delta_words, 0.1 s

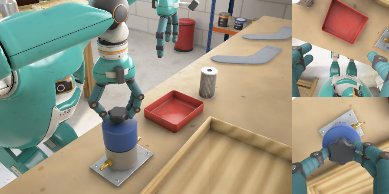R -70 366 509, -1 100 0, 92 1 40, 37, tips 0 -28 145, 12 27 146, -12 27 146. L 55 293 746, 0 100 0, -33 0 -94, 100, tips 0 59 146, 12 -58 146, -12 -58 146. Base. Camera 1365, -1 54 84, 100 1 0

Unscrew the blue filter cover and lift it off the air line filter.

R right 1 up 4 tipaway 0 close 15t500517494i500486497m500486497 L left 1 open 1t500500500i500500500m500500500 B500500500
